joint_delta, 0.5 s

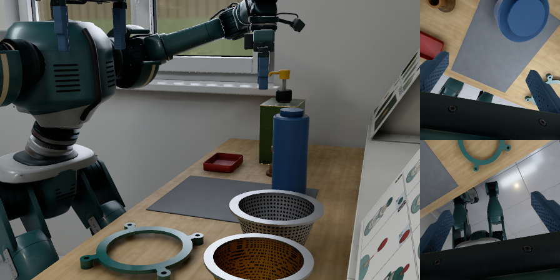R joints 146 40 -113 101 -47 98 -125, 377 -177 378, 0 0 -100, 0 -100 0, 110. L joints 115 47 -96 93 -72 101 -101, 471 245 280, 0 0 -100, 54 -84 0, 110. Torso joints 335. Base. Camera 1041 -704 399, -59 77 -23, 79 61 -1

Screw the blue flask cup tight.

R500500500500500500500500 L518509487518516499508500 B500500500
